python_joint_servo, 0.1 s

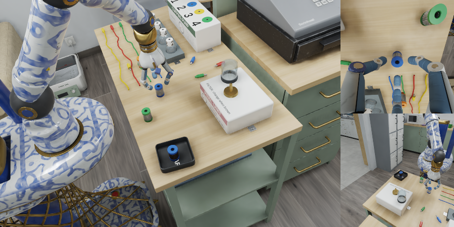R joints 18 31 42 120 -32 41 -100, 434 116 912, 0 0 -100, -82 57 0, 54, tips 0 -35 146, 31 18 146, -30 17 147. Torso joints 552. Base. Camera 283 -675 1608, 14 66 -74, 92 -37 -15
arm.servo_j([0.307, 0.539, 0.733, 2.086, -0.555, 0.719, -1.751])
arm.gripper.move(0.054)
arm.move_thumb(0.000, -0.035, 0.146)
arm.move_index(0.031, 0.018, 0.146)
arm.move_middle(-0.030, 0.017, 0.147)
torso.move(0.552)
base.move(0.000, 0.000, 0.000)

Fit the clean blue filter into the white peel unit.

arm.servo_j([0.267, 0.585, 0.681, 2.101, -0.612, 0.660, -1.706])
arm.gripper.move(0.045)
arm.move_thumb(0.000, -0.031, 0.146)
arm.move_index(0.027, 0.016, 0.146)
arm.move_middle(-0.025, 0.014, 0.147)
